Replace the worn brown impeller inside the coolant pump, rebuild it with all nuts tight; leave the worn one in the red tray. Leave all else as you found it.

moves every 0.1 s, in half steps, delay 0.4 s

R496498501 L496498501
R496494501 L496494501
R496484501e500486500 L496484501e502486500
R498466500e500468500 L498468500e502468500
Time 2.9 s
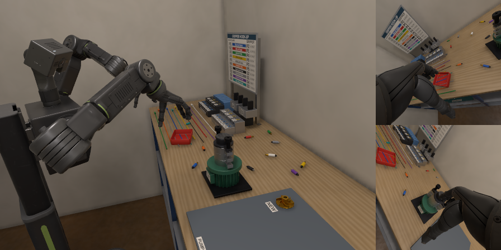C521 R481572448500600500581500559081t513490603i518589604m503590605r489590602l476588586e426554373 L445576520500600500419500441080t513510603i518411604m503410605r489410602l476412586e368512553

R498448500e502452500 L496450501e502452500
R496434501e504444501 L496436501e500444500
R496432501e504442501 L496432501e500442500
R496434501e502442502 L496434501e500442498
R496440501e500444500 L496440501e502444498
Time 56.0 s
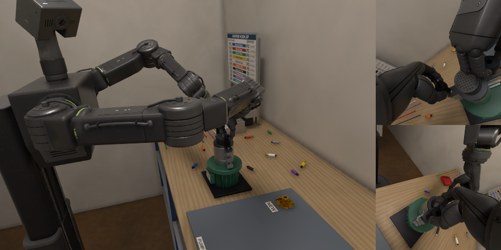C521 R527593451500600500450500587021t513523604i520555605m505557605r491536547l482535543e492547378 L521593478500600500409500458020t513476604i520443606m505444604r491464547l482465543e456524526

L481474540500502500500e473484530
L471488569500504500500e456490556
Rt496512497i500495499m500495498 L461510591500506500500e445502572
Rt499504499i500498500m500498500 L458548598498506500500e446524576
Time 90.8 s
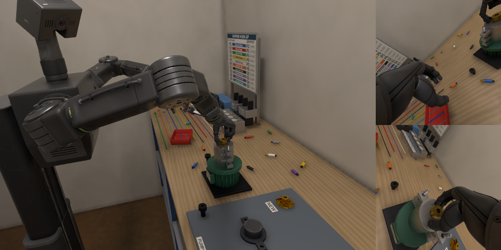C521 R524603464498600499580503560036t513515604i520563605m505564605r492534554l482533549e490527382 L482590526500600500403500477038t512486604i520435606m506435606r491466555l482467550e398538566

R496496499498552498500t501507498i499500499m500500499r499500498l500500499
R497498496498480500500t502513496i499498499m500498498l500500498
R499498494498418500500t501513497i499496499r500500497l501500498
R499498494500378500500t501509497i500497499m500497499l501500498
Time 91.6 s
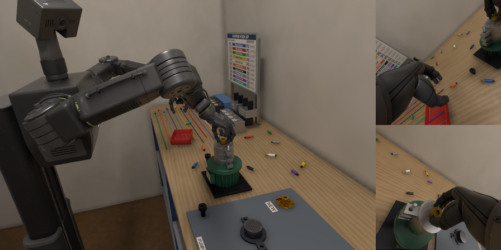C521 R524603465499600500600501504021t514523604i519556604m505557604r492534553l483533548e489526396 L482590526500600500403500477038t512486604i520435606m506435606r491466555l482467550e398538566

R502496498504376499500t498514496m500493498r500500498
R504496499504380499500t498513496i499492498m500492498r500500498l500501499
R504498497504376499500i499493498r500501498l500501499
R504498497504368501500t498515495
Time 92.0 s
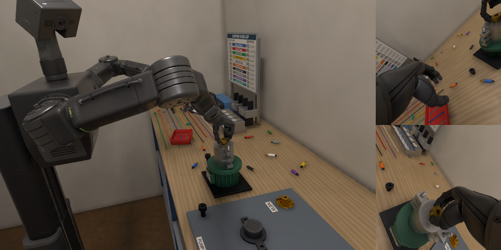C521 R524603465499600498567502574020t514525603i520557604m505558604r492534550l482533545e490528381 L482590526500600500403500477038t512486604i520435606m506435606r491466555l482467550e398538566

R502498498505360503500
R500498498507364505500
R498498500507402505500
Rt496514496m500494498r499501499l500501499
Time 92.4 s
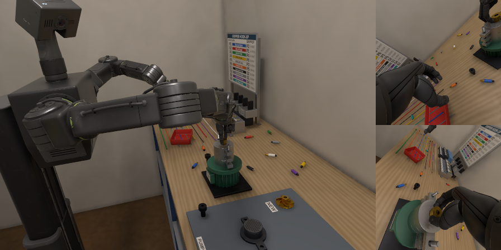C521 R524603464501600497514503599020t514523604i520556604m505556604r492534548l482534544e492538377 L481590525500600500403500477038t512486604i520435606m506435606r491466555l482467550e398538566

hold
hold
hold
hold
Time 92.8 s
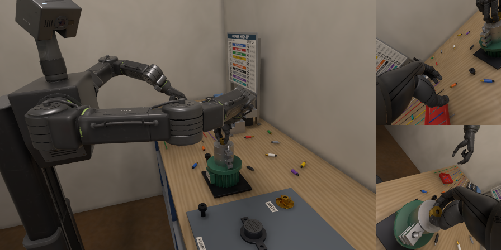C521 R524603464500600499449501586020t515524604i520556605m505557605r492535548l482534544e493552387 L482590526500600500403500477038t512486604i520435606m506435606r491466555l482467550e398538566

R500498500t498507498i500497499m500497499
R500498500500512500500t501500500i500501500m500501500e501492494
R500498500500550500500t500499500
R500498500500594500500t500499500i500502500m500502500e501462422
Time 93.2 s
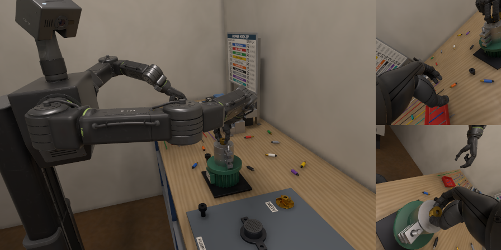C521 R524603464500600500446500584021t514523604i520556604m505557605r491535547l482535543e493552390 L482590525500600500403500477038t512486604i520435606m506435606r491466555l482467550e398538566

R497498496500626500500t499499500i500502500m500502500
R495496497504638499500t499498500i500503500m500504500e490396441
R493496497506630499500t499494500i500505500m500504500r500498502l500498502
R493496497506618499500t499494500m500504500r500499505l500498505e482382514
R491498498504612501500t499496500l500499503e490436522
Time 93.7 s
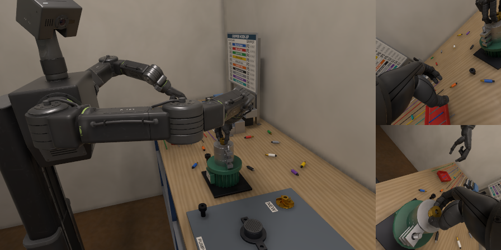C521 R525603465500600498466502594025t515521604i520558605m505558605r491535547l482535543e493550384 L482590526500600500403500477038t512486604i520435606m506435606r491466555l482467550e398538566

R496498499502620502500r500500503l501500502e498480529
R500496500502632500500i500501501r500500502l501500501
R504494499503644495500
R502494500501648496500t500504500i500497500m500497500r500500503l500500503
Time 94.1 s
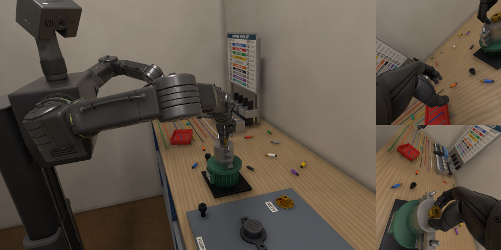C521 R525603464500600498538501592034t513516604i520563605m505563605r491534549l482533545e491532378 L482590525500600500403500477038t512486604i520435606m506435606r491466555l482467550e398538566

R500496500499648496500t500510500i500491500m500491501e490500616
R496498499497632496500t500511500i500489500m500489501e479484622
R496498499497590496500t500504500i500498500m500499500
R498496498498532498500t501508498i499498499m500500498r500500498l500500499
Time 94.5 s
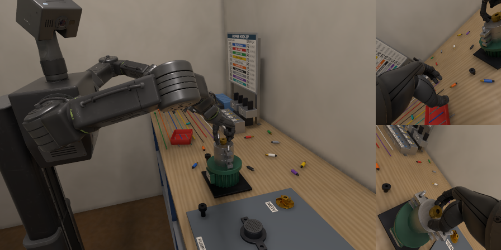C521 R524603464498600499589502546037t513514604i520564605m505564605r491534553l482533547e491529385 L482590525500600500403500477038t512486604i520435606m506435606r491466555l482467550e398538566

R499496496500460500500t503515496i499495498m500496497l501500498e502488477
R499498494500404500500t503516495i499493498r500500497e513500422
R499498494500372500500t503518495i499491498m500492498l501501498
R499498496500360500500r500500498l501500498
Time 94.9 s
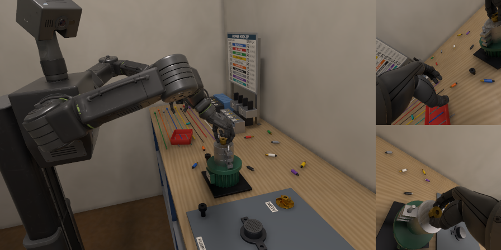C521 R524603465500600501597501475023t511521605i520556606m505556606r491534555l482533550e489528401 L482590526500600500403500477038t512486604i520435606m506435606r491466555l482467550e398538566

R499498496500356500500r500500498l500500498
R497498496502358500500t500517495r500500498l500500498
R497498496502368500500t499517495r500500498l500500498
R500496498504378499500e506550460
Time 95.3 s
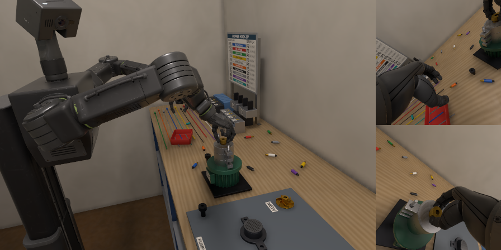C521 R524603465499600500598501520021t514523604i520556605m505556604r491534552l482533547e490528389 L482590525500600500403500477038t512486604i520435606m506435606r491466555l482467550e398538566

R502496498504380499500r500501498l500501498
R502496498504374501500
R500498498504366501500
R500498498505358503500e507586578
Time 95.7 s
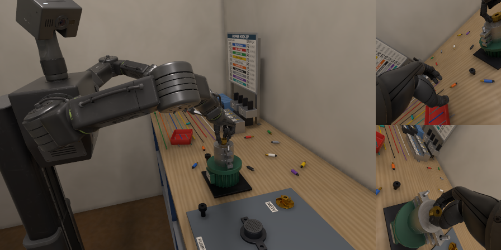C521 R524603465499600498563502578020t514523604i520556605m505556605r492534550l482533545e491530380 L482590526500600500403500477038t512486604i520435606m506435606r491466555l482467550e398538566

R498498498507376505500t499509498i499495499m500496499
R498498498507418505500t499500500i500499500m500499500
R498498498505482503500t499499500i500501500m500501500
R498498498502552500500t499499500i500501500m500502500e502480457
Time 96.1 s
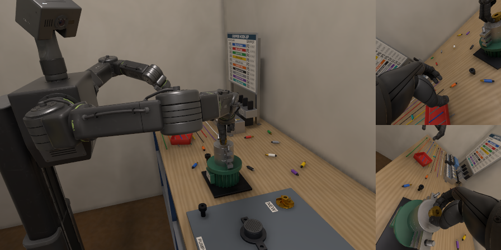C521 R524603464501600497489503599021t514523604i520556605m505556605r492535548l482534543e493547381 L482590526500600500403500477038t512486604i520435606m506435606r491466555l482467550e398538566

R497498496500604498500t499499500i500502500m500503500
R495496497500634498500t500498500i500502500m500503500
R493496497504636499500t499493499i500506499m500506500r500500502l500499502e486382462
R494496499506624501500r500499504l500499504
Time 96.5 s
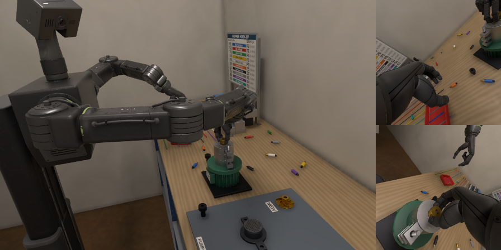C521 R524603465500600500450500586023t515521605i520557606m505556605r492535548l482534543e493551388 L482590526500600500403500477038t512486604i520435606m506435606r491466555l482467550e398538566

R493496497506610501500t499496500r500499503e481388526
R493498497502610502500e491448524
R495498497502622502500r500500502l500500501
R500496498502636498500l500500501
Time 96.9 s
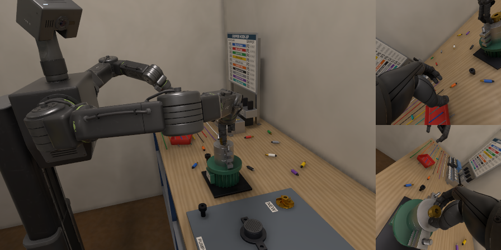C521 R525603465501600498521502598033t513517604i520562605m505562605r492535549l482534544e491534378 L482590525500600500403500477038t512486604i520435606m506435606r491466555l482467550e398538566

R504494499503646495500l500500501
R502494502501648496500t500507500i499496501m500495501r500500503l501500503e495506601
R500496502499648496500t500512500i499490501m500489501r500500502e487504621
R496498501497622496500i500489500m500489500e481496610
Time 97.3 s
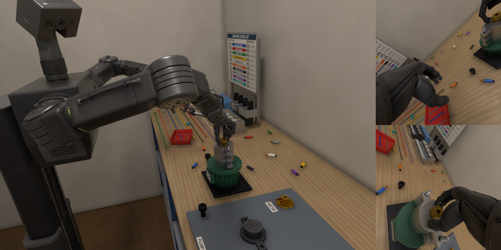C521 R524603464498600498569503573038t513514605i520564605m505564605r492534552l482533547e490527382 L482590526500600500403500477038t512486604i520435606m506435606r491466555l482467550e398538566

R496498499t500504499i500499499m500499499l500499500
R497498496498508498500t503510497i500500499m500500498r500500498l500500498
R497498496500442500500t504516495i499497498m500495496
R499498496500392500500i499495499r500500497l501500498e517506409
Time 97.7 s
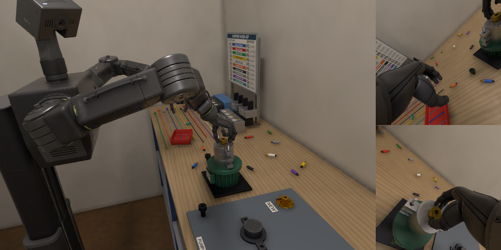C521 R525603465499600501600501500028t512519605i520560606m505559606r492534555l482533550e490527395 L482590526500600500403500477038t512486604i520435606m506435606r491466555l482467550e398538566

R499498496500366500500t503517495i499493498m500492497l501500498
R499498496500358500500t501517495m500493498r500500498
R497498496500356502500t500517495r500500498l500500498e505514409
R498498498500362502500r500500498l500500498
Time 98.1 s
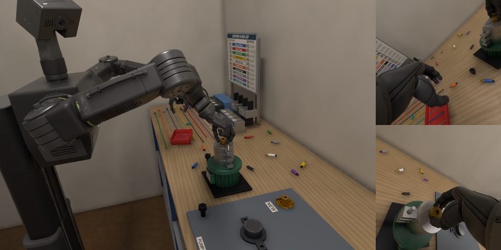C521 R524603465500600500598500480022t511522604i520557605m505556604r492534554l482533549e488526401 L482590526500600500403500477038t512486604i520435606m506435606r491466555l482467550e398538566

R498496498502372500500t499516495i499492498r500500498
R500496500504380499500r500500498l500500498
R502496498506378499500
R500496498504372501500
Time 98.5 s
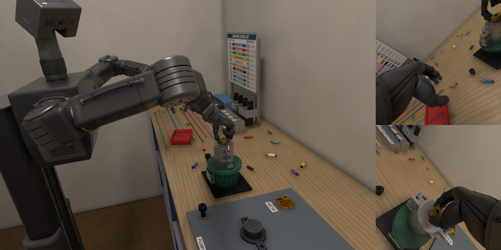C521 R524603464499600498579502562021t513523604i520557605m505556604r492534551l482533546e490528382 L482590525500600500403500477038t512486604i520435606m506435606r491466555l482467550e398538566

R500498498505362503500r500501499l500501499
R498498498505358503500
R496496499507386505500
R496496499507430503500
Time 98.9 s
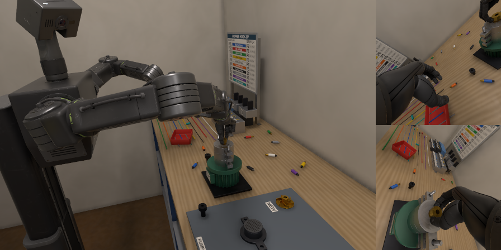C521 R524602464500600497521503598021t512523604i520557605m505556604r492533549l482533544e492541377 L482590525500600500403500477038t512486604i520435606m506435606r491466555l482467550e398538566

Rt499516495r499501499l500501499
hold
hold
Rt498512497i500494499m500495499r500501499
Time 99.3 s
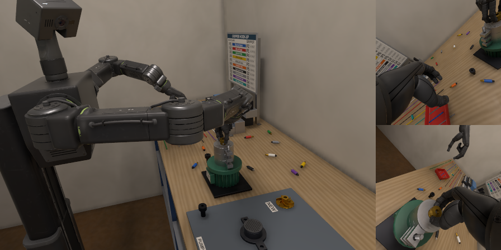C521 R524602465501600499457501590021t513523604i520557605m505556604r492534548l482534543e493551386 L482590526500600500403500477038t512486604i520435606m506435606r491466555l482467550e398538566

Rt499507498i500497499m500497499r500501500
R498498498498504500500t500502500i500499500m500499500r500500501
R498498498498518500500t501500500i499501500m500501500r500499500e500490488
R498498498498560500500t500499500i499502500
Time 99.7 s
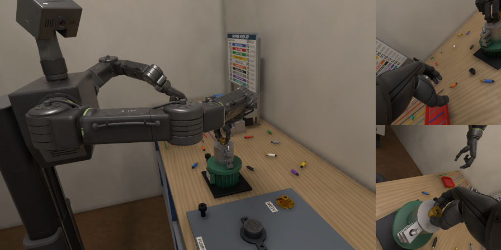C521 R524602464500600501445500584021t512523604i520557605m505556605r491535547l482535543e493552389 L482590525500600500403500477038t512486604i520435606m506435606r491466555l482467550e398538566

R499498496500600500500t500499500i500503500m500502500e499460421 Le504496499
R497498496500626500500t500499500i500503500m500503500
R495498495502632500500t501494499i500505500m500506500r500500501l500500501
R493496497504626499500t501495500r500499503l500499502
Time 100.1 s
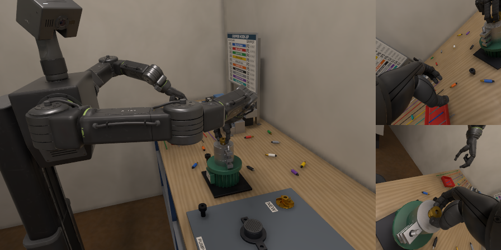C521 R524602465500600500450500586024t512521605i520557605m505557605r491535547l482535543e493551387 L482590526500600500403500477038t512486604i520435606m506435606r491466555l482467550e398538566

R493498497504618499500m500504500r500499506l501498505e487404507
R494498499504616499500l500499503e493448518
R496498499504626499500l500500502
R500496500504638497500r500500502l500500501
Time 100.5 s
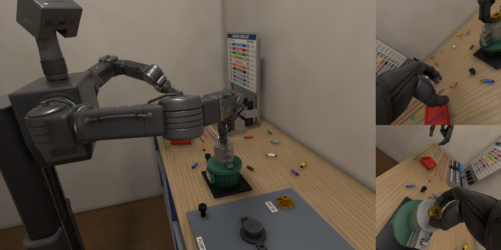C521 R525603464500600497506503600030t512518604i520561605m505560605r491535547l482535543e492543378 L482590525500600500403500477038t512486604i520435606m506435606r491466555l482467550e398538566

R502494500503646495500r500500502e500492584
R502494500501648496500t500506500i500496500m500495500r500500502l501499503e495488609
R500496500499648496500t500512500i500491500m500490500e483474630
R498496500497626496500i500489500m500489500e474468625
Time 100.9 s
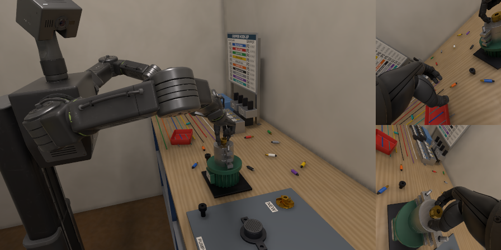C521 R524603464498600498567503574037t513515605i519564605m505564605r492534553l482533547e491532379 L482590526500600500403500477038t512486604i520435606m506435606r491466555l482467550e398538566

R498496498t500504499i500499500m500499499
R497496496498516498500t502509497i500500499m500498498r500500498l500501499
R499498494498446500500t503516495i499497499m499494497l500500498
R499498494500396500500i499495498m499493497r500500497l501500498e519516409
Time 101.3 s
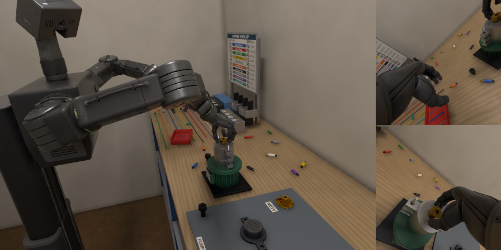C521 R524603465498600501600502502027t513520605i520560605m505559605r492534555l482532549e490530393 L482590525500600500403500477038t512486604i520435606m506435606r491466555l482467550e398538566

R499496494500368500500t502516495i499493498m500491497l501500498
R499496496502358500500t500516495r500500498l501500498
R499496496502356500500t499516495i500493499r500500498l500500498e505514409
R499496496502360500500t498516495r500500498l500500498
